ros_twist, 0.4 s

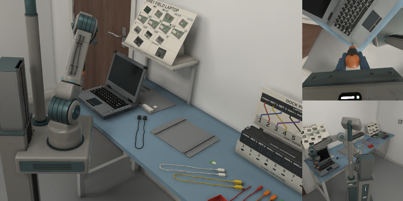R 87 554 213, 5 -1 -100, -21 -98 0, 31. Base. Camera 261 -1290 1013, 11 87 -48, 99 -9 8

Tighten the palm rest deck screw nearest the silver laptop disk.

twist: {linear: {x: 0.001, y: 0.004, z: -0.015}, angular: {x: 0.00, y: 0.00, z: 0.00}}
gripper: {position: 0.022}
cmd_vel: {linear: {x: 0.000, y: 0.000}, angular: {z: 0.000}}
